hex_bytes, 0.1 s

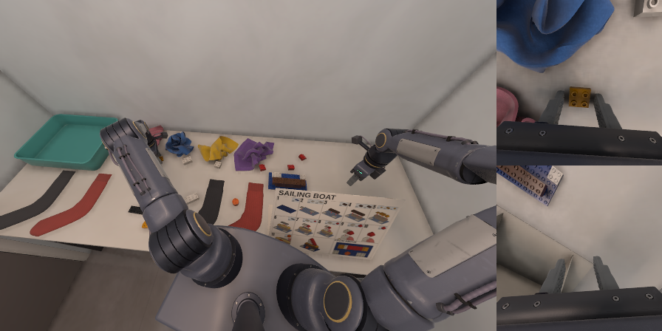R 415 606 331, 1 100 0, 84 0 55, 44. L -489 796 563, 0 100 0, 36 0 -93, 47. Base. Head 20 57. Camera 808, 0 84 54, 100 0 0

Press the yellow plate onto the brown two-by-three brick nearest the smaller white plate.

8008008008008008009A98028077FC805806800EC8800800800800800
